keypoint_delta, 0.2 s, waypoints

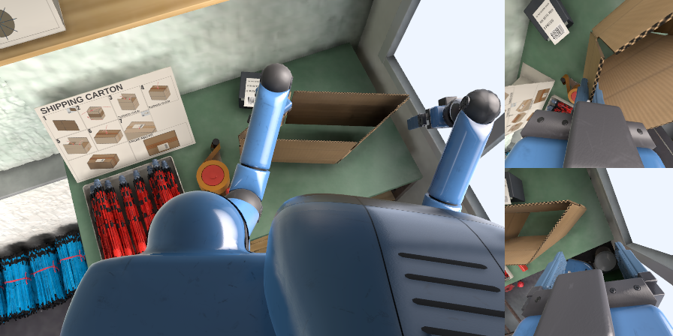R 467 1038 539, -8 94 32, 99 5 10, 94. L 54 1123 615, -1 99 14, 66 11 -74, 7. Base. Camera 1416, 0 93 37, 100 0 0

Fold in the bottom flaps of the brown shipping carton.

R500500500 L503513543490500469500505460 B500500500
